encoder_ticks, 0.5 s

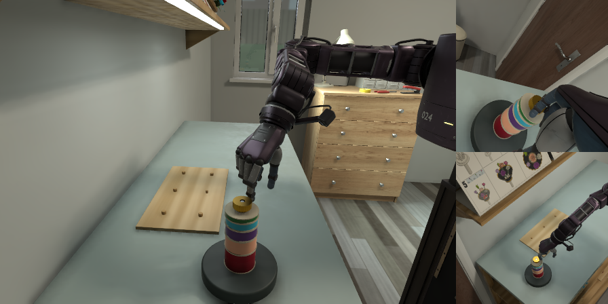R joints 93 12 -99 92 -112 51 -138, 515 124 155, 0 0 -100, 68 73 0, 33, tips 13 6 104, 14 67 105, 5 36 62, -8 34 56, -18 33 50. Torso joints 728. Base. Camera 592 550 397, -4 -93 -37, -100 3 2
3104,2190,920,3090,777,2632,477,33,13,6,104,14,67,105,5,36,62,-8,34,56,-18,33,50,728,0,0,2048

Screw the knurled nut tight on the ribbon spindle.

3102,2162,922,3072,775,2636,485,38,13,6,104,14,80,105,5,36,62,-9,34,55,-17,33,49,728,0,0,2048
